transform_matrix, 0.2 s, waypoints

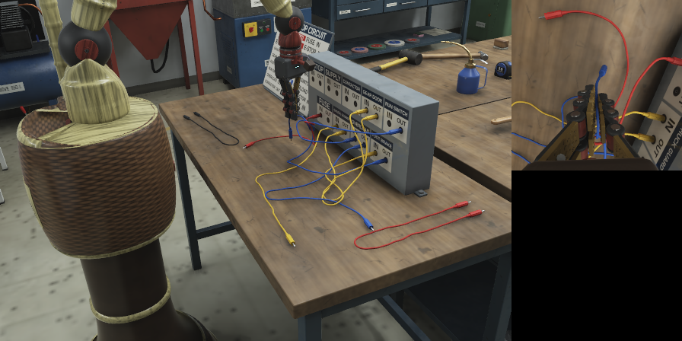R 590 -24 132, 1 0 -100, 96 30 1, 3. Base. Camera -33 -1325 716, 31 82 -47, 92 -38 -7
matrix: -0.296 0.955 0.006 0.590 0.955 0.296 0.001 -0.024 0.000 0.006 -1.000 0.132; gripper: 0.003
base: 0.000 0.000 0.000

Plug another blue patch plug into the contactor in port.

matrix: -0.352 0.936 0.000 0.577 0.936 0.352 0.001 -0.014 0.001 0.001 -1.000 0.132; gripper: 0.000
